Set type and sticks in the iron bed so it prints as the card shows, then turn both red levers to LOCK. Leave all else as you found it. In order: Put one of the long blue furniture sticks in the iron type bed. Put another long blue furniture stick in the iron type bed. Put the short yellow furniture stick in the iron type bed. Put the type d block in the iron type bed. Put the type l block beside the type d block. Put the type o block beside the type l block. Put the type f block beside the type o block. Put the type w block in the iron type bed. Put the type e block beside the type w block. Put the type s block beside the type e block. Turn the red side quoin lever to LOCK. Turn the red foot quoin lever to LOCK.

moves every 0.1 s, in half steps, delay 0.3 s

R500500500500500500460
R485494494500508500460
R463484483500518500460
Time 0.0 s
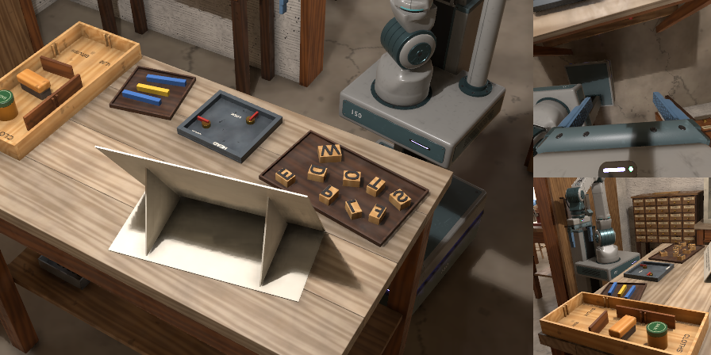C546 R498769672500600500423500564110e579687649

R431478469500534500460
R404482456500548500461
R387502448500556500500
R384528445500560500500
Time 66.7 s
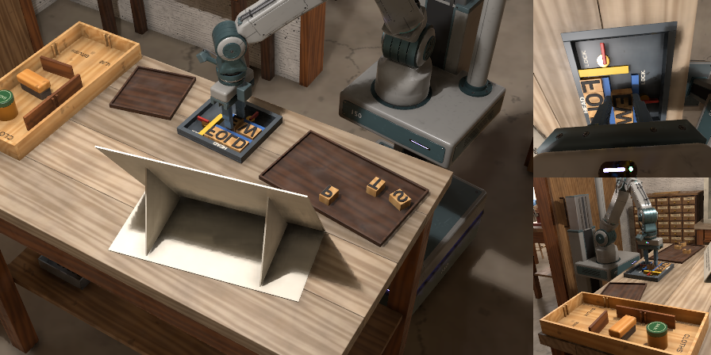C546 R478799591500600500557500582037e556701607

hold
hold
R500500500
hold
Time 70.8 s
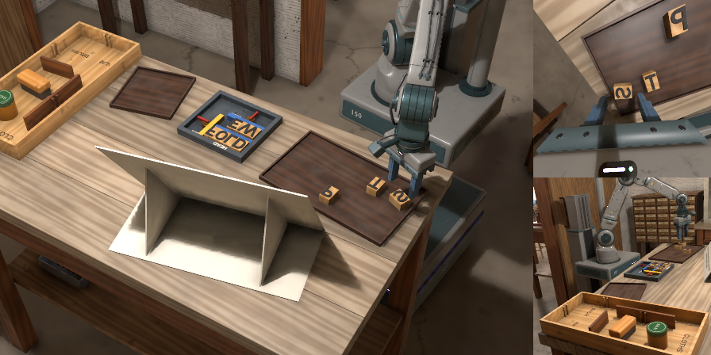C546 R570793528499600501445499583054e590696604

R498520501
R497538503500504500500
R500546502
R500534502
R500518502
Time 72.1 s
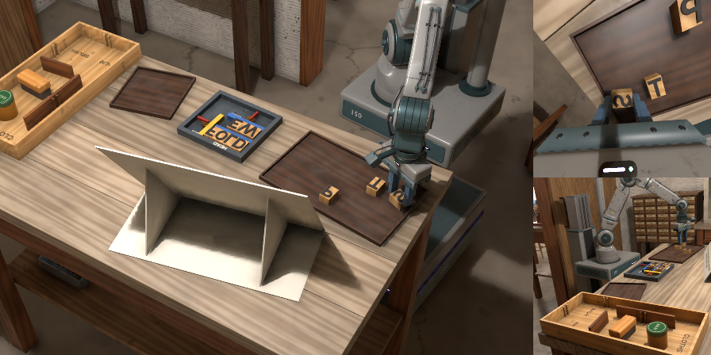C546 R570801528500600500446500584037e590698601

R451450533500518500500
R421458555500528498500
R404464565500534500500
R392474573500538500500
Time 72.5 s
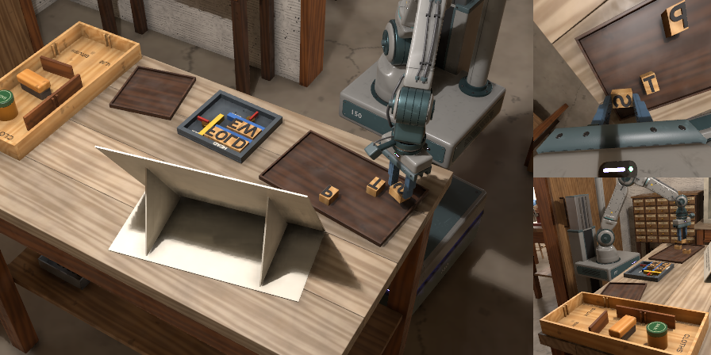C546 R568794529500600500447500585037e589696605

R391480575502538500500
R390488574502538500500
R390492572500538500500
R390496574500538500500
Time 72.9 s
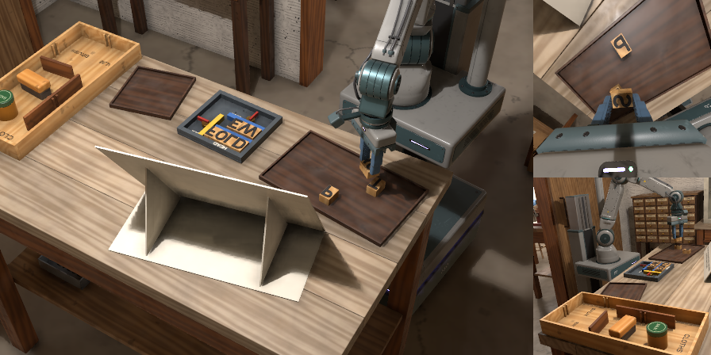C546 R551787541500600499467501595037e585692614

R389500576500536500500
R390502574502536500500
R390502574501538502500
R390504574501538502500
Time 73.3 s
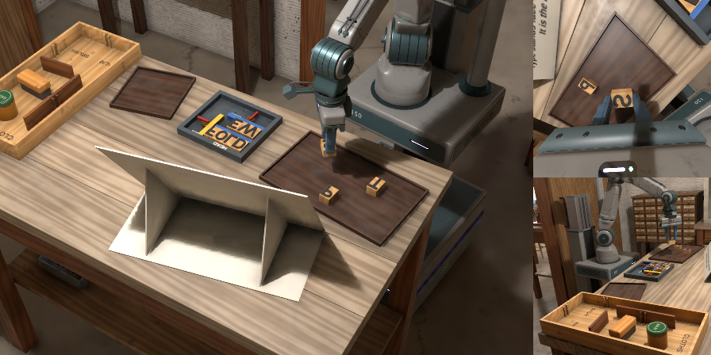C546 R529785556501600500493500600037e580691619

R390508574500538500500e462514477
R391514575500536500500e454520468
R392518573500536500500
R392524573500538502500
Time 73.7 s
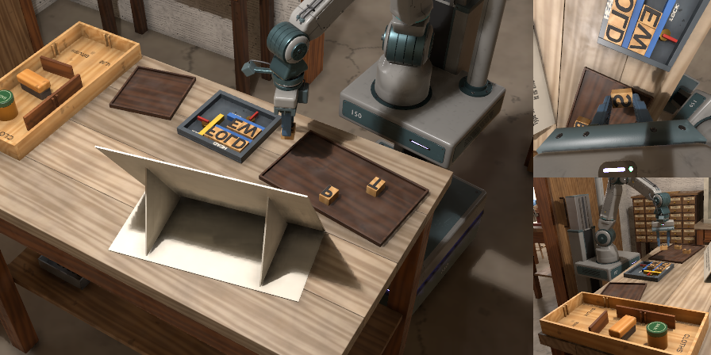C546 R507785571500600500519500598037e573692617

R397528570500536502500
R417526556500530502500
R438518543500522500500
R466514523
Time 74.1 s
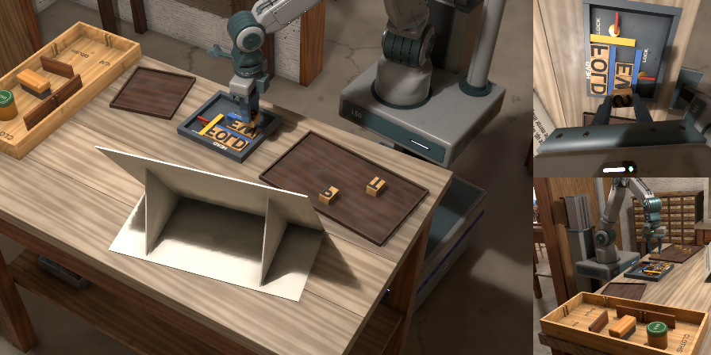C546 R485789586501600500544500590037e563697611

R487510509
R500506500
hold
hold
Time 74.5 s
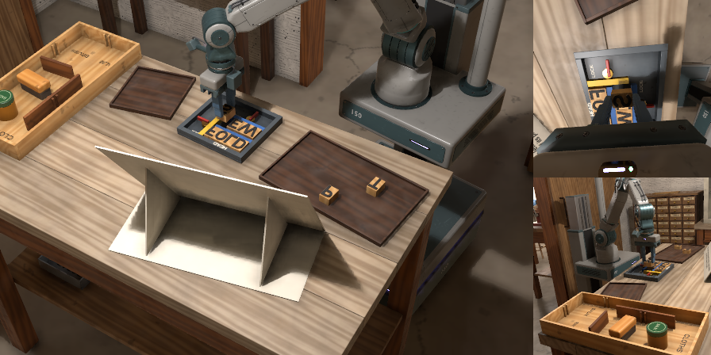C546 R472793595501600500558500582037e553702608

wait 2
R502502500
R502506500500502500500
R502510499
R500512498
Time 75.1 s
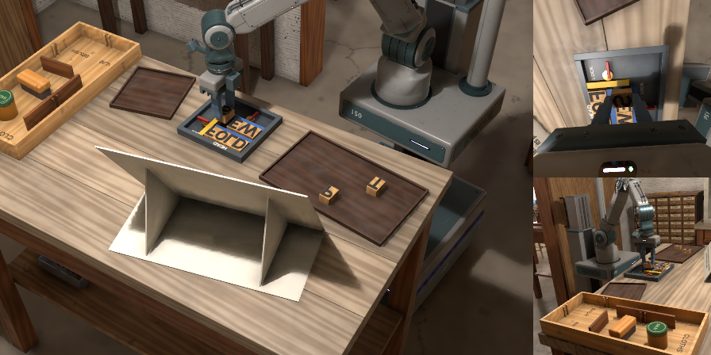C546 R472794595500600500557500582037e552702608

R500512498
R500512500
R502512500
R502512500
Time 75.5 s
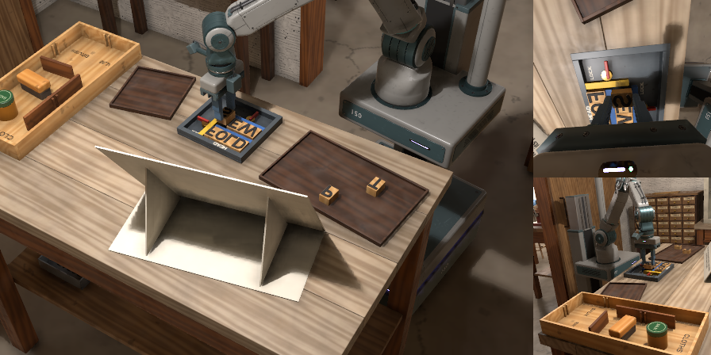C546 R472796595500600500558500581037e552703608

R502510499
R502510499
R502510499
R500510498
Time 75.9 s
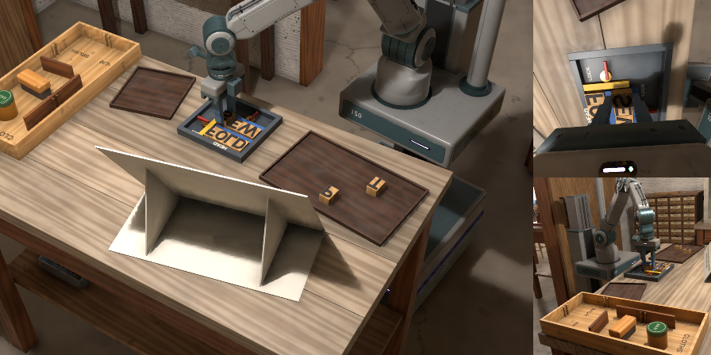C546 R473798595500600500558500581037e552703607

R500508498
hold
hold
hold
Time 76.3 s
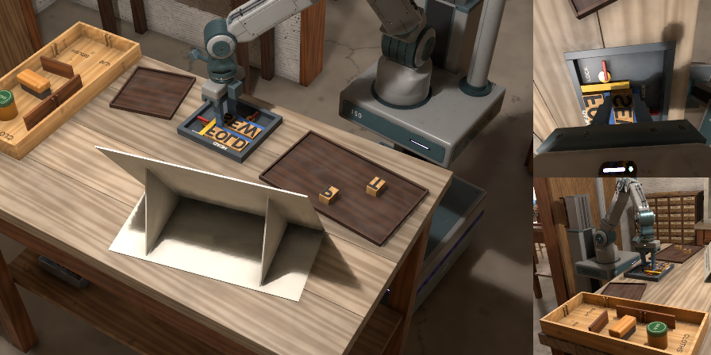C546 R473800595500600500558500582037e551704607

R500500500500500500510
R500500500500500500504
hold
hold
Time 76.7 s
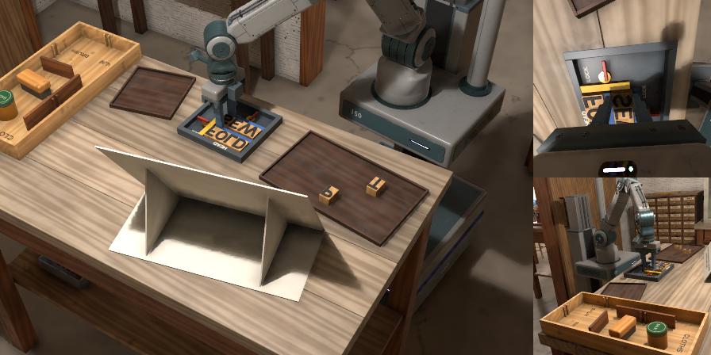C546 R473801595500600500558500582039e551704606

R500492500
R500476500
R488464507
R463464524
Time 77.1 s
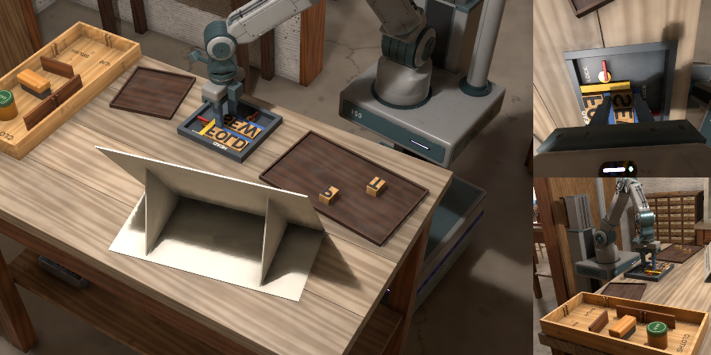C546 R473801595500600500558500582041e551704606

R442482537500500500460
R434512542
R447538532
R471548518
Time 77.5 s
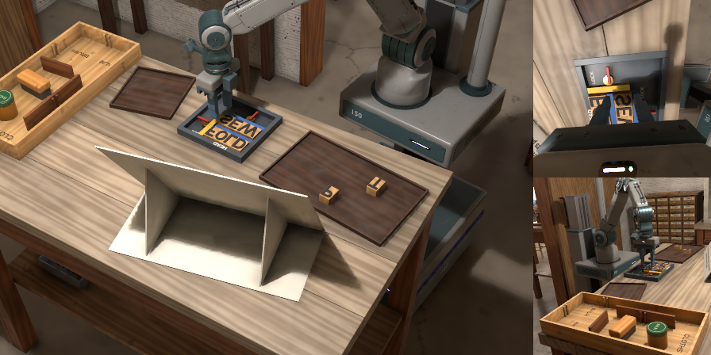C546 R468794598500600500558500582040e551703608

R487538501
R492520490
R485506484
R482500481
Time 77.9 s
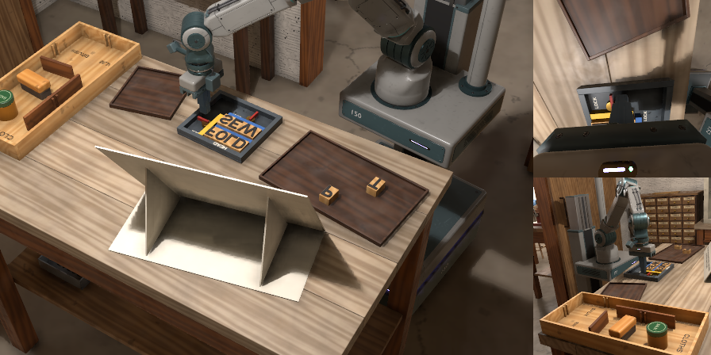C546 R460801603500600500558500582000e541709608

R484500480
R481500477
R483500475
R486500474
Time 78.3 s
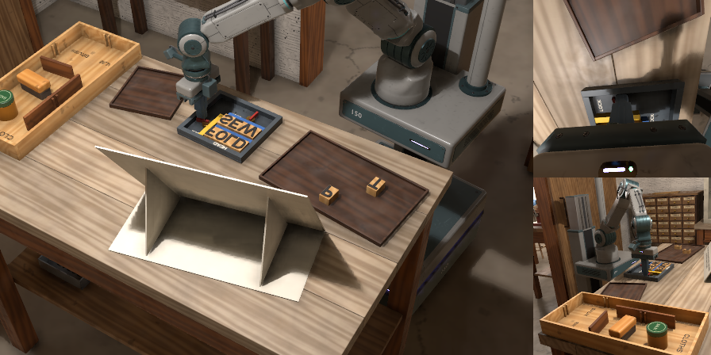C546 R457803600501600500558499582000e539711606

R496498474
R504498476
R509500481
hold
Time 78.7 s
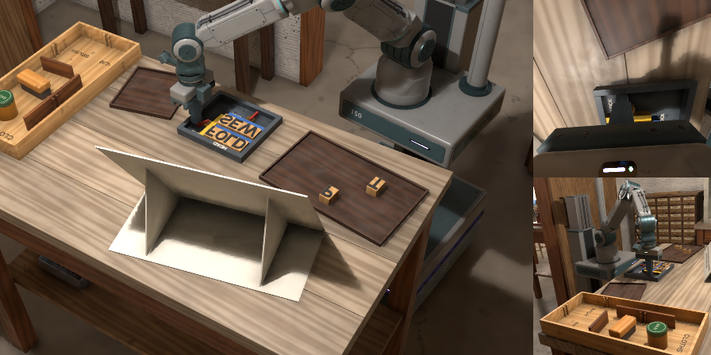C546 R454803596500600500558500582000e537714604

R503500495
hold
hold
R500500502
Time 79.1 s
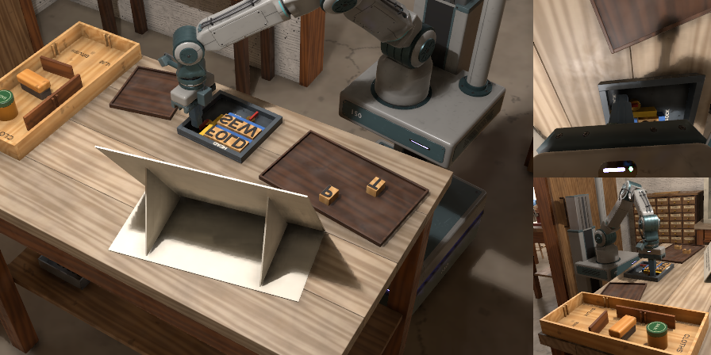C546 R455803593500600500558500581000e537714603

R495496505
R495480505
R501464504
R530450505
R562448509
R596458513e586438521
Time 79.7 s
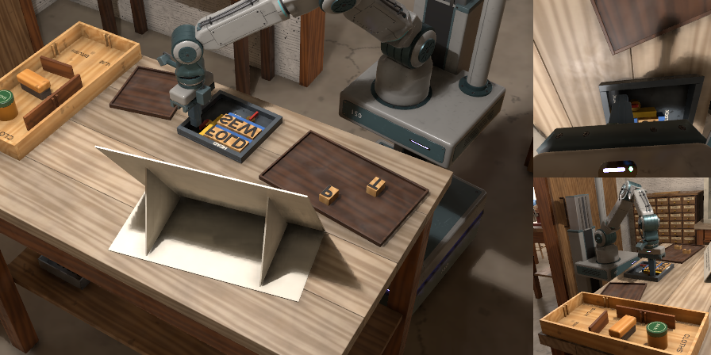C546 R454801593500600500558500582000e537714603

R618476514
R630498517
R628512516
R607532516
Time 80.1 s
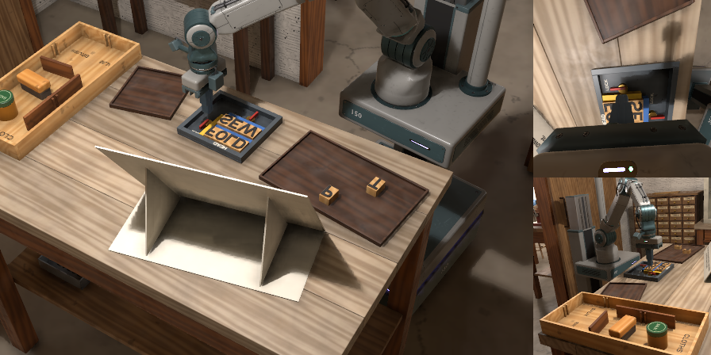C546 R465792595500600500558501582000e548705607

R582546509
R546552505
R516546504
R494528509
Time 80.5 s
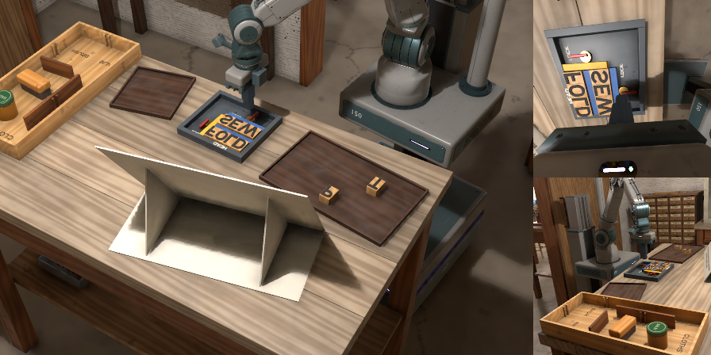C546 R489794598499600499558501582000e565694616

R486510515
R482500516
R479498518
R475500517
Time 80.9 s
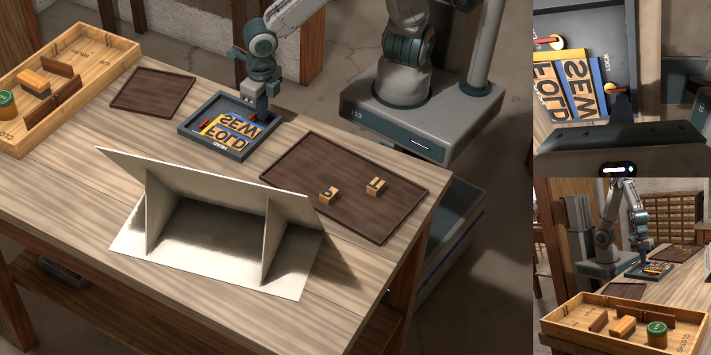C546 R495803599500600500558500582000e566695615

R475500519
R473500518
R473498510
R475498500
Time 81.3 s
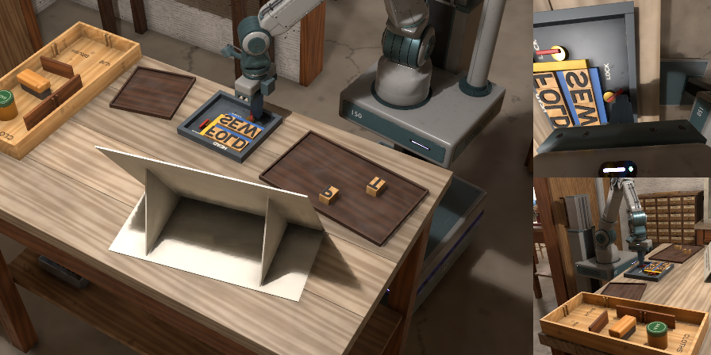C546 R491803602501600500557500582000e563695615

R479500493
R487500493
hold
R497500497
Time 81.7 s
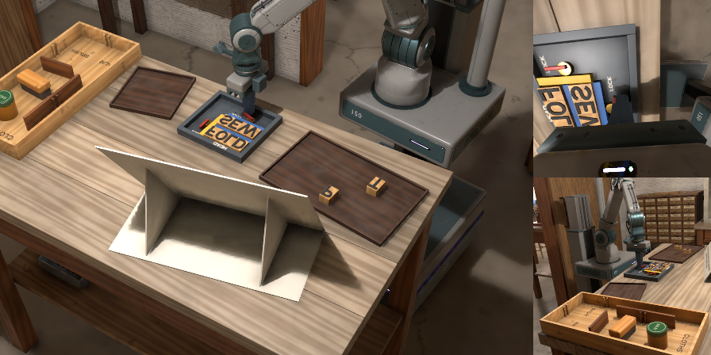C546 R486803604500600500558500582000e560697614

hold
hold
R501500502
R505496505
R505480505
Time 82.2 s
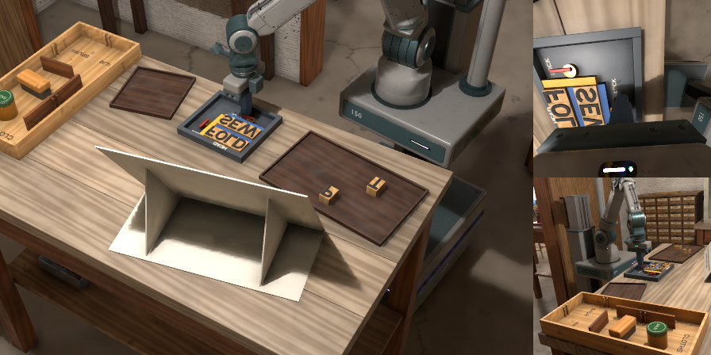C546 R485803603501600500558500582000e559698613

R503458503
R497430495
R491410486500500500540
R484394472500500500540
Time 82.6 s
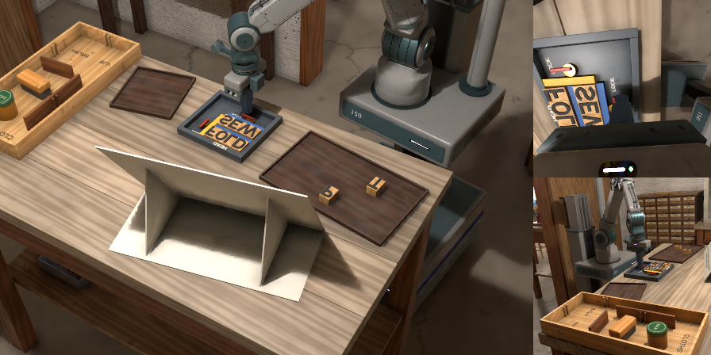C546 R486800604500600500558500582000e560697614

R479390466500500500540
R480406471500500500540
R487432478500500498540
R493466488500500498530
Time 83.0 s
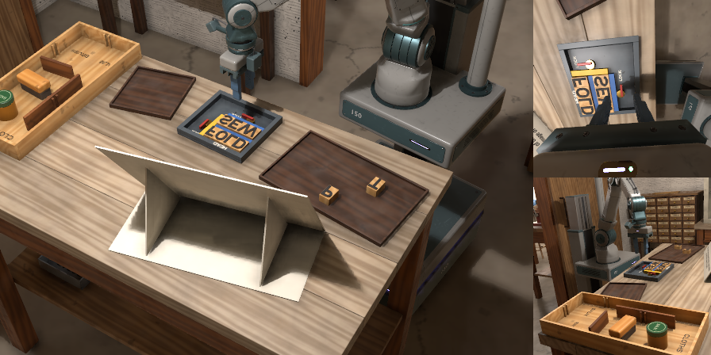C546 R483782600500600500558501582053e564694618

hold
hold
R500500500
hold
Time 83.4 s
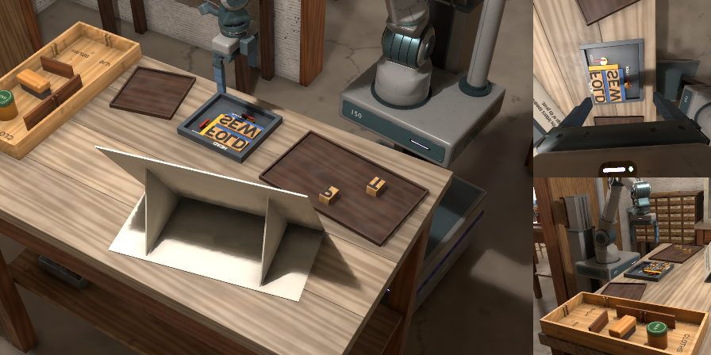C546 R481770597500600500558500582110e564694618

hold
hold
hold
hold
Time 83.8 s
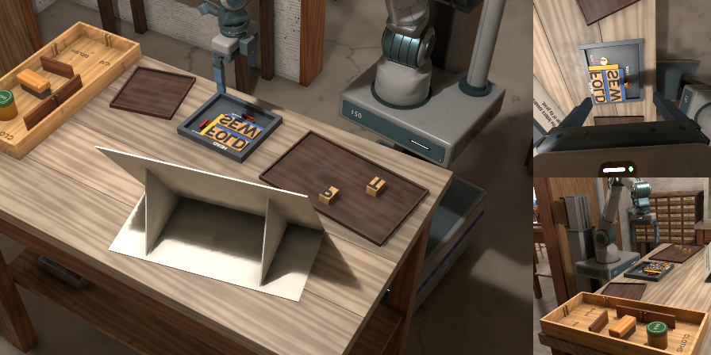C546 R481770597500600500558500582110e564694618

hold
hold
hold
hold
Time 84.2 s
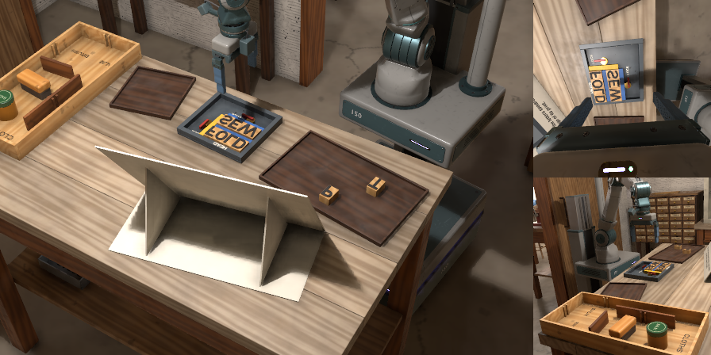C546 R481770597500600500558500582110e564694618

done
